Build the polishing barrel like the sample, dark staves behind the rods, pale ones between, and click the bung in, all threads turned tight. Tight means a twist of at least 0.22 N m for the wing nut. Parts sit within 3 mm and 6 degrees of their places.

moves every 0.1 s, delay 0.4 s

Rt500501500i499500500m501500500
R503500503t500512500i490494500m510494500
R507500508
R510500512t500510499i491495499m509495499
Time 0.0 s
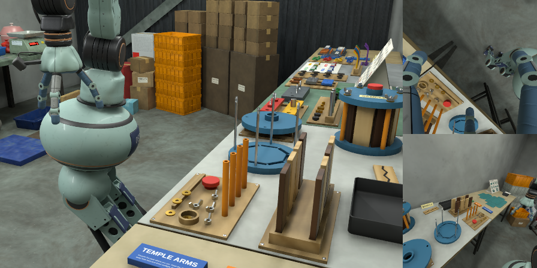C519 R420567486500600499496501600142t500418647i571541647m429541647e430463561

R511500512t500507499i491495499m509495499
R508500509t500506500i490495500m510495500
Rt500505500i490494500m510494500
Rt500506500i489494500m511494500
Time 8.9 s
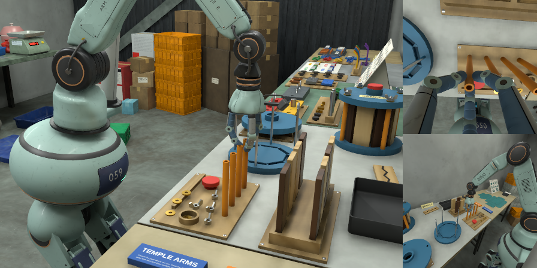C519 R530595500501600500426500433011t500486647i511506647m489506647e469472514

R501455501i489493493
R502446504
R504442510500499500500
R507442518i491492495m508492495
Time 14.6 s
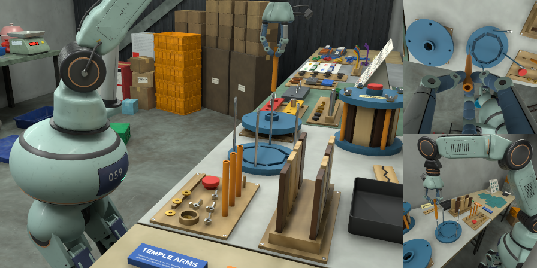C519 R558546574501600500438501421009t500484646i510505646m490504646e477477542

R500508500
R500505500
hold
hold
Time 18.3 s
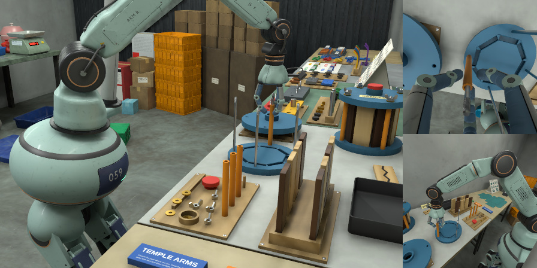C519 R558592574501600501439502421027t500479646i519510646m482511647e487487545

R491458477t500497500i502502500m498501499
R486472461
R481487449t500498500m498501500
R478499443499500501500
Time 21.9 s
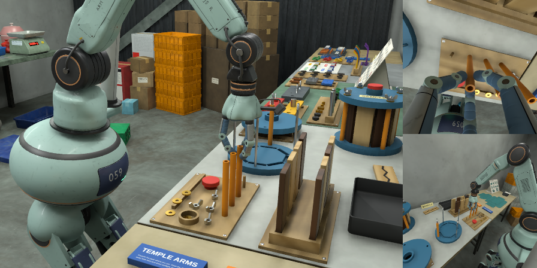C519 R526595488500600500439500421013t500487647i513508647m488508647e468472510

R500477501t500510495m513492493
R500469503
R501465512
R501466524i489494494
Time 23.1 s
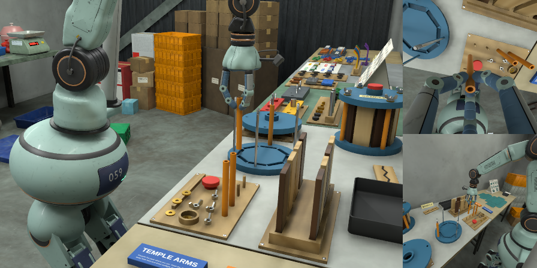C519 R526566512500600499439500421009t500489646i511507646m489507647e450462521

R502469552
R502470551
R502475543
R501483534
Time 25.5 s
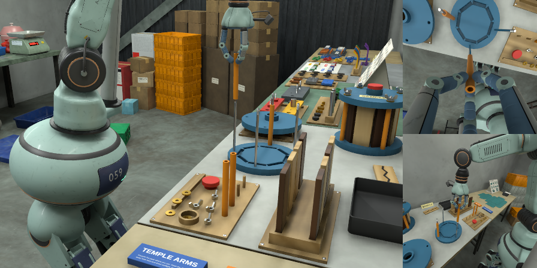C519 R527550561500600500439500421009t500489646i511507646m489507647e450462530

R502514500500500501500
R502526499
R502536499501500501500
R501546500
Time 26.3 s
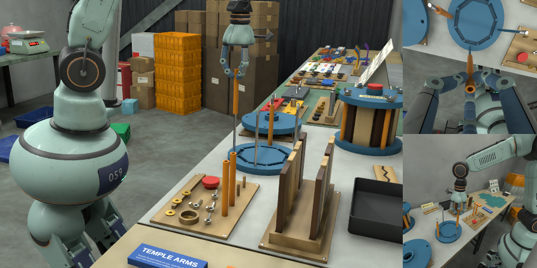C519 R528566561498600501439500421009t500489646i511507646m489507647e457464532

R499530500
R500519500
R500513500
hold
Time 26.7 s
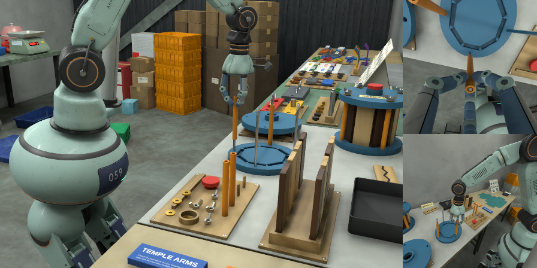C519 R528585561498600501439499421009t500489646i511507646m489507647e464468534

hold
R500500500
Rt499509496i489495495m514492492
Rt499507497i491496496m511494494
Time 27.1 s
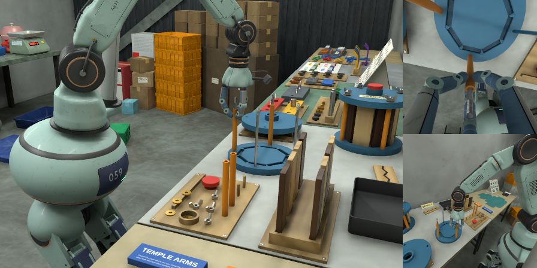C519 R528593561498600501439500421009t500489646i511507646m489507647e470471536

Rt500502499i497499499m504498498
Rt500499500i501500500m499500500
Rt500497500i503501500m497501500
Rt500495500i504502500m496502500
Rt500491500i508504500m493504500
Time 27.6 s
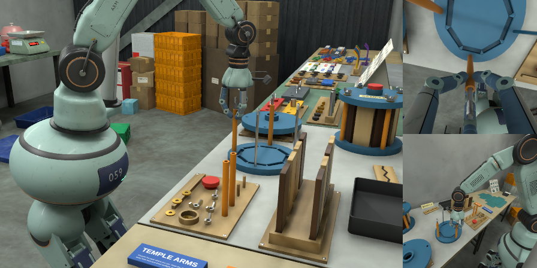C519 R528593561498600501439500421010t500488647i511507646m489507647e470471536

Rt500493500i505503500m495503500
Rt500496500
hold
hold
R500494500
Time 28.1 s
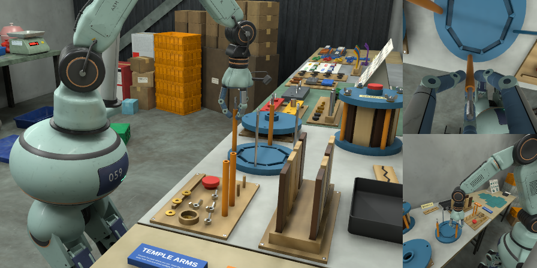C519 R528593561498600501439500421020t500482647i516509646m484509647e470471536

R500485500
R500472500
R500462498
R499461492
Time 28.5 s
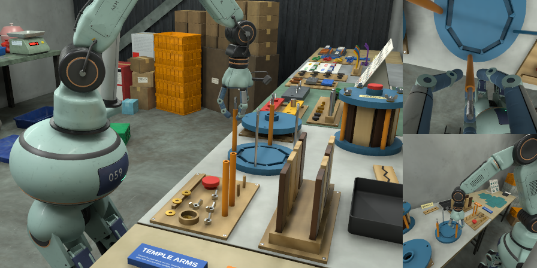C519 R528592561498600501439500421028t500478647i519511646m481511647e469471536

R498468482t500498500i502501500m498501500
R497481467
R497493453
R496500444
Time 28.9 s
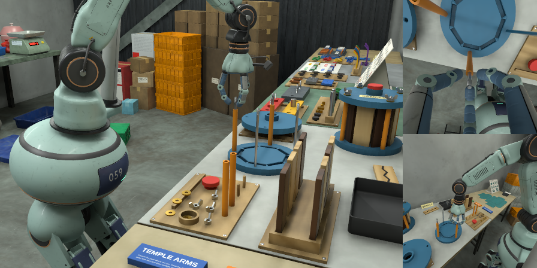C519 R528579560499600501439500421028t500478647i519511646m481511647e464468534

R495502440499500500500
R495503440
R495503439499500499500
R495503439
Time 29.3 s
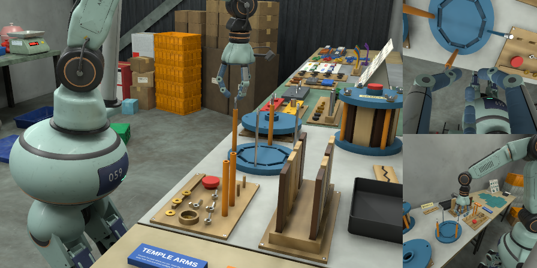C519 R527572544499600502439500421031t500476647i520512646m479512647e456464528

R495503439
R495504440
R496504439
R496503443
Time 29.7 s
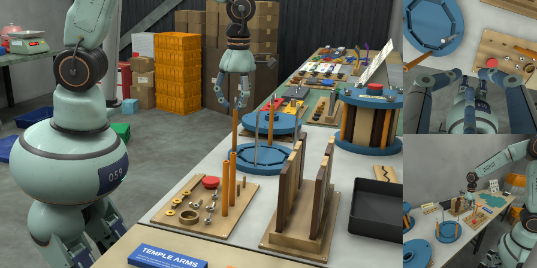C519 R524574514500600501439501421032t500476647i521512647m479512647e453463521

R496504447499501500500
R497511461
R498518475
R499520488
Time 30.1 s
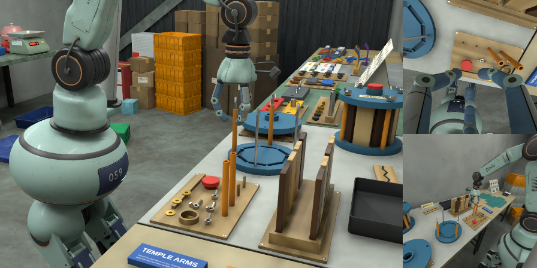C519 R522575489500600501439501421032t500476647i521512647m479512647e455464514

R500516497
R500509501
R500503500499500499500
hold
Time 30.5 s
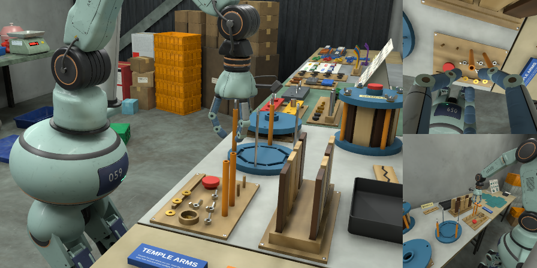C519 R521581476500600501438500421032t500476647i521512647m479512647e459467509

R500500500
Rt500501500i499500500m501500500
R500505500
R500512500500499500500
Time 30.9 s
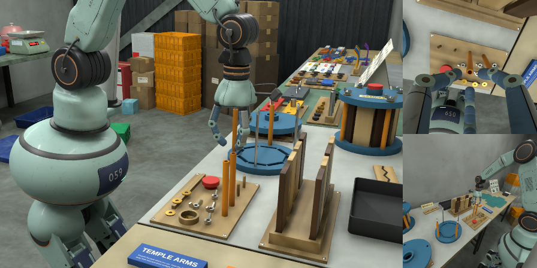C519 R521584476500600500438500421032t500476647i521512647m479512647e460468508

R500520500
R500524500t500506500i496497500m504497500
R500521500
R500515500500500500500t500506500i496497500m505497500
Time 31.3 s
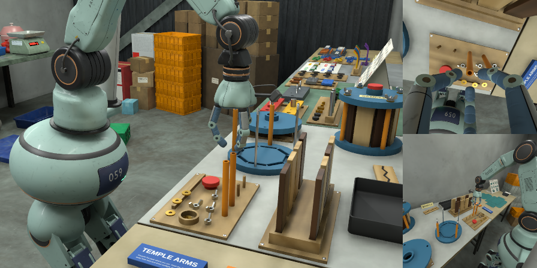C519 R521585476501600500438500421031t500477647i520512646m480512647e460468508

R500507500t500506500i496498500m505497500
R500502500t500506500i496498500m505497500
Rt500506500i496498500m505497500
Rt500506500i496497500m505497500
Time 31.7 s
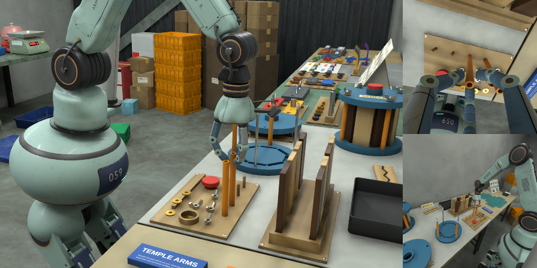C519 R521594476500600500439500421022t500482647i517510647m483510647e465471506

Rt500502499i499499499m502499499
Rt500505497i494497497m507496496
R500499500t500508495i489494494m512493493
R500494500t500510494i487493492m514491491
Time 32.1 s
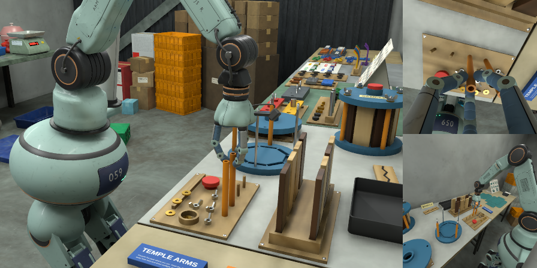C519 R521595476500600500439500421012t500489648i513508647m487508648e466472505

R500486500i488493493
R501474501t500508496i490495495m512493493
R503465504t500506497i493497496m509494495
R511463514
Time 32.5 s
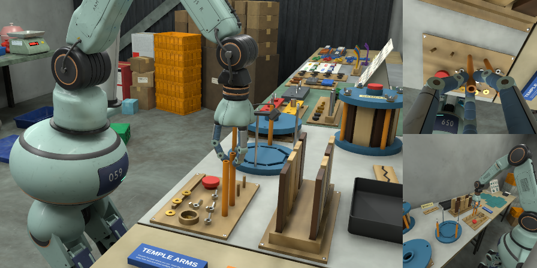C519 R521594476500600500439500421009t500490646i512507646m488507647e465471505

R520467525
R529469536
R534470543t500507497i492496496m510494494
R536469546i491496496m511493494
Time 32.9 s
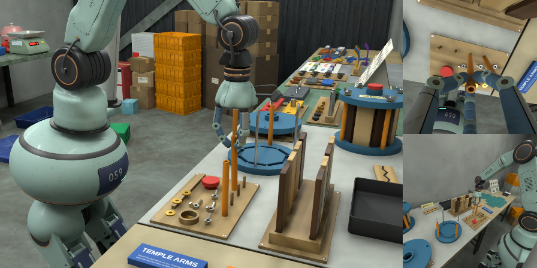C519 R522583478501600500439500421010t500489646i512507646m488507647e461468508

R536470546t500509496i490495495m512493493
R536470547t500510495i489494494m514492492
R536469547
R536469546
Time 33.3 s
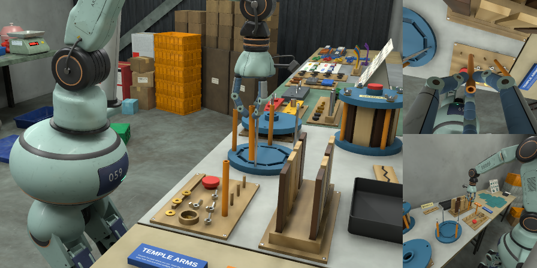C519 R537567496500600499439500421010t500489647i512507646m488507647e461467516

R536469547m513492492
R536470547
R536470546
R531475540
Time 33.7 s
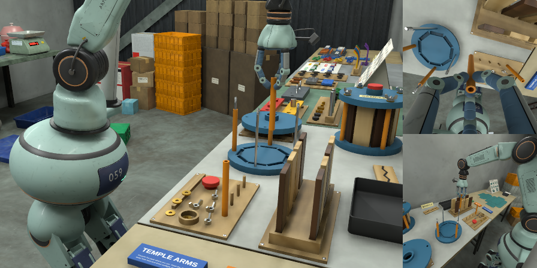C519 R552553517500600500439500421009t500490646i512507646m488507647e468470521

R526481534
R519495523
R512508514500500500500
R506515506
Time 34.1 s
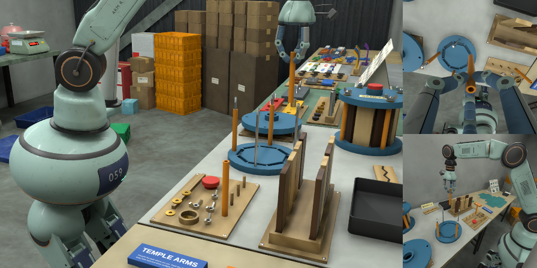C519 R565542534500600500439500421009t500490646i512507646m488507647e477476527

R502515502t500506497i493497497m509494495
R499509499
R499503499
hold
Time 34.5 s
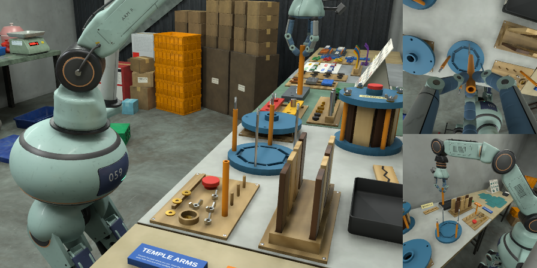C519 R572541543500600500439500421009t500490646i512507646m488507647e486484532

hold
R500501501
R500502502
R500504502
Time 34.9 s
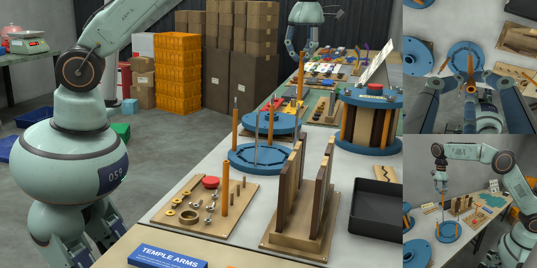C519 R572545543500600500439500421010t500489646i512507646m488507647e486485532

R500506501
R500507500
R499508499
R500508500
R500508500m510493494
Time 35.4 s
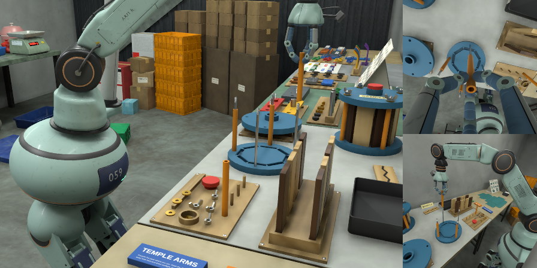C519 R572546544500600500439500421010t500489646i512507646m488507647e486485532

R500505500
hold
hold
R500506500
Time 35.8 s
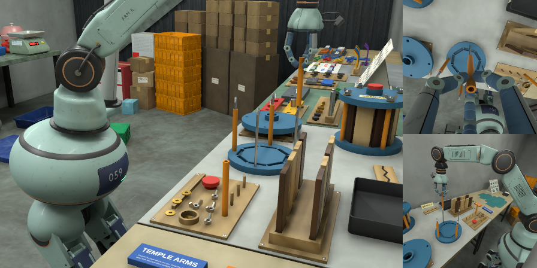C519 R572550544500600500439500421010t500489646i512507646m488507647e486485532

R501514499
R502526499501500501500
R501537499
R500546500
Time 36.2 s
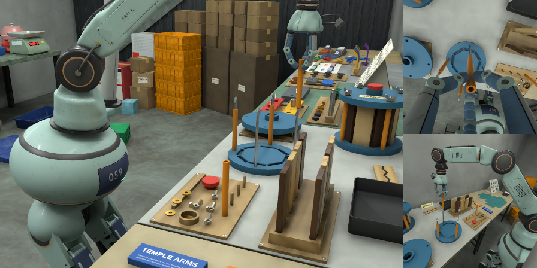C519 R572551544500600500439500421010t500489646i512507646m488507647e486485532

R500550500
R500551500t500508496i491496495m512493493
R500548500t500509495i489495494m513492492
R499540500m514492491
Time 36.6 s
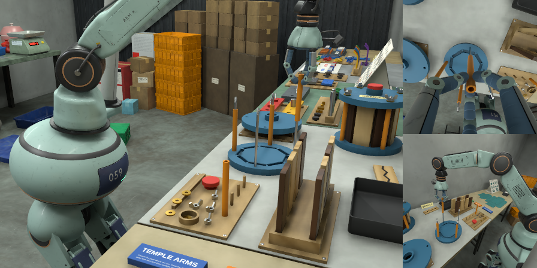C519 R573563543499600501439500421010t500489646i512507646m488507647e488486532

R499529500m514492492
R500520500
R500513500
R500506500
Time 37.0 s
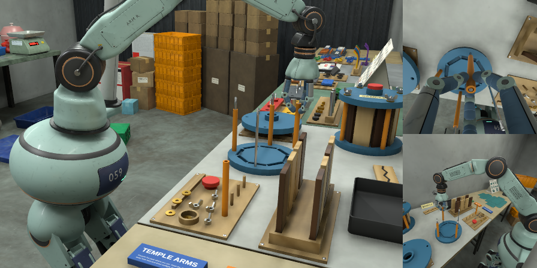C519 R573586543499600501439500421009t500490646i511507646m488507647e493492532

hold
hold
Rt500505498i495497498m507496497
Rt500501500i499500500m501500500
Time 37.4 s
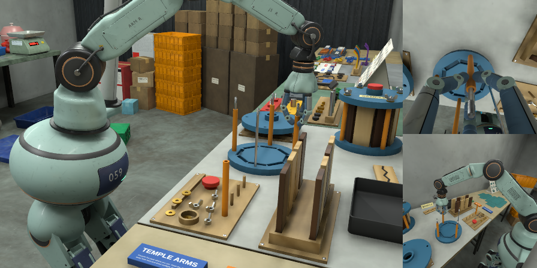C519 R573592543499600501439500421009t500490646i511507646m488507646e495494532

Rt500498500i502501500m498501500
Rt500496500i504502500m497502500
Rt500490499i507504499m494503499
Rt500491500i507504500m494503499
Ri503502501m497502500
Ri501500501
hold
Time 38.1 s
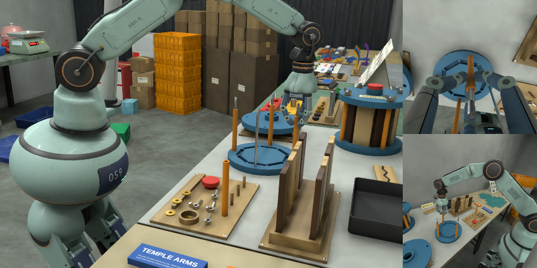C519 R573592543499600501439500421016t500486646i514509646m485508647e495494532

hold
hold
hold
R500492500
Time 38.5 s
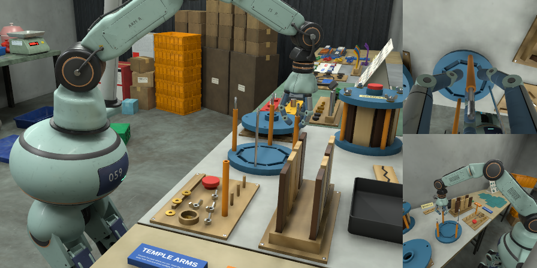C519 R573592543499600501439500421027t500478646i519511646m481511647e495494532

R500482500
R500468500
R499457498t500498500i502501500m498501500
R492460489
R484471478t500498500
R475485464
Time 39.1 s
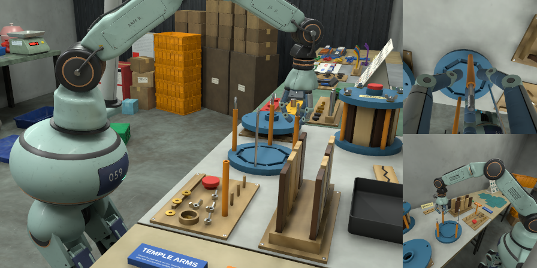C519 R573587543499600501439500421027t500478646i519511646m481511647e493492532

R467496454
R462502448
R462503447
R462503446
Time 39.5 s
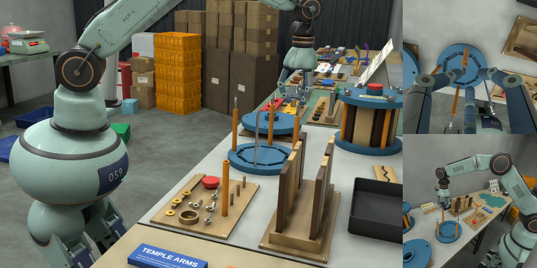C519 R569573539499600501439500421031t500477646i520512646m480512647e487485529

R461503446
R461502446
R462502447
R462503446499500500500
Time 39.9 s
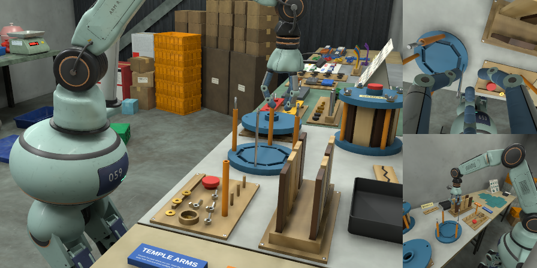C519 R554573517500600501439501421032t500476646i521512647m480512647e475475521

R461503446
R463503448
R465504451
R473510461
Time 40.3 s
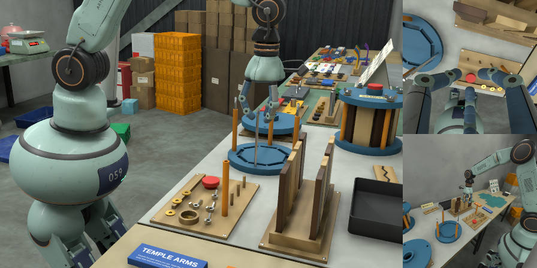C519 R535574491500600501439501421032t500476646i521512647m480512647e462468512

R482516474
R492519487
R497517497
R500511500
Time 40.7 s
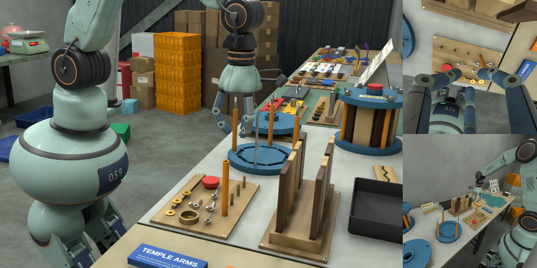C519 R520576469500600501439501421032t500476646i521512647m480512647e457467507

hold
R500500500500501499500
hold
R500500500500500500500
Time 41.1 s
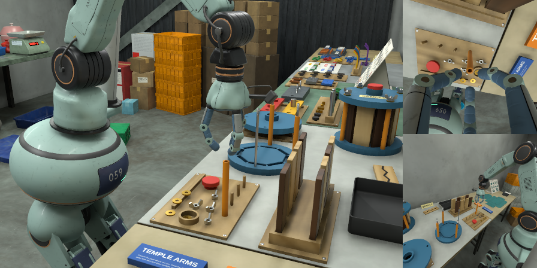C519 R516583464500600500439500421032t500476646i521512647m480512647e459469504

Rt500501500i499499500m502499500
R500505500i499500500m501500500
R500511500
R500519499
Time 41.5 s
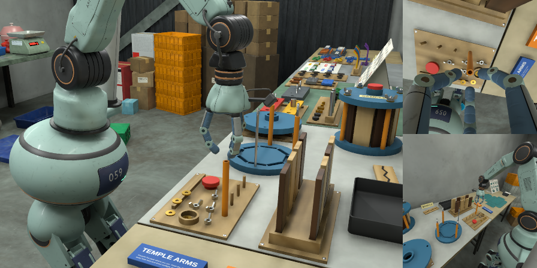C519 R516584464500600500438500421032t500476646i521512647m480512647e459469504

R500524499500499500500t500505500i496498500m504497500
R500521500
R500514501t500505500i496497500m505497500
R500507500t500505500i496497500m505497500
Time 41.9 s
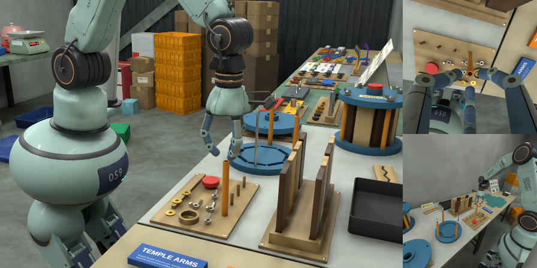C519 R516586464500600500438500421030t500477646i520512646m481512647e460469503

Rt500504500i496497500m505497500
Rt500505500i496498500m505497500
R500500500t500505500i495498500m505497500
Rt500499500i495497500m501499499
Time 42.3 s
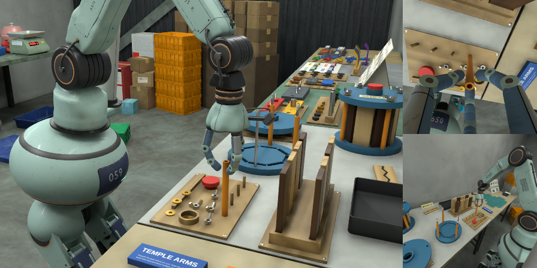C519 R516595464500600500439500421020t500482646i516509647m485509647e465473500

Rt500502499i496498498m505497497
R500500500t500507496i492495495m510494494
R500495500
R500487500
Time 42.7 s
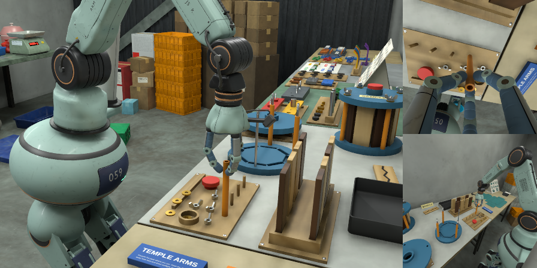C519 R516595464500600500439500421012t500487647i513507647m488507648e465473500

R500477500
R501469502
R504466511
R509465522
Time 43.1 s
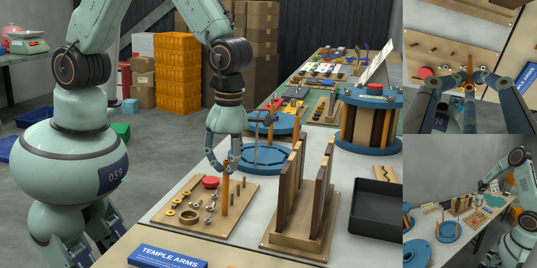C519 R516594464500600500439500421010t500487646i511506647m489506647e464472501

R514467534
R517467544
R518467548t500508496i491495494m510493494
R519467548t500509496i490494494m511492494
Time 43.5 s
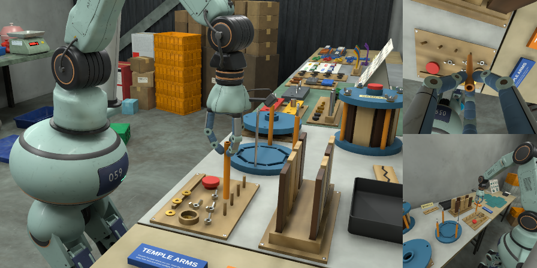C519 R517580467500600500439500421010t500487646i511506647m489506647e457467507

R519468547t500510495i489493493m512492492
R519468548
R519468548
R520467549500500500500m512492493
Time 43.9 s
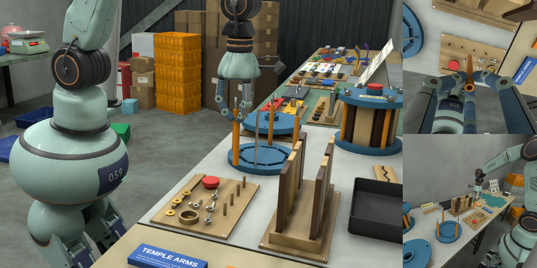C519 R524566486500600500439500421010t500487646i511506646m489506647e452463515

R519469547
R518470545
R515476537
R511484529
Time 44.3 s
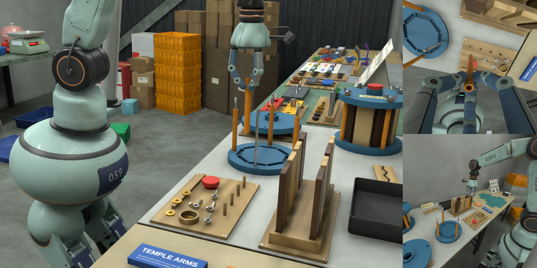C519 R532553504500600500439500421009t500487646i511506646m490506646e451462519

R507498520
R505511512t500507497i493496497m508494496
R502516505
R501514501
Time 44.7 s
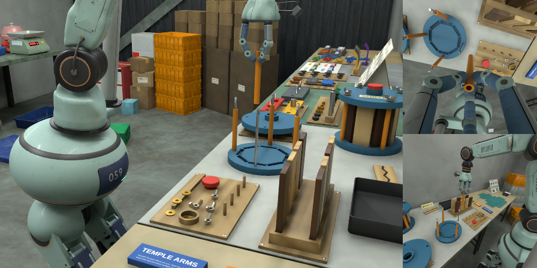C519 R540540525500600499439499421009t500487646i511506646m490506646e455463524

R500508500i493495496
hold
hold
R498501500
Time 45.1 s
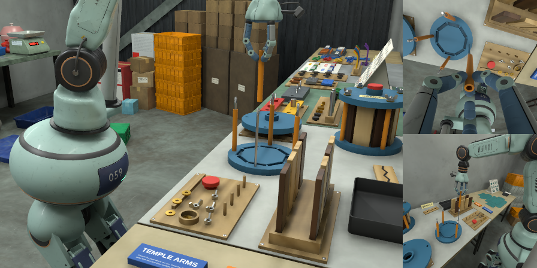C519 R541543529500600500439500421010t500487646i511506646m489506647e456464524

R497502501
R498503501
R499503501
R500505500
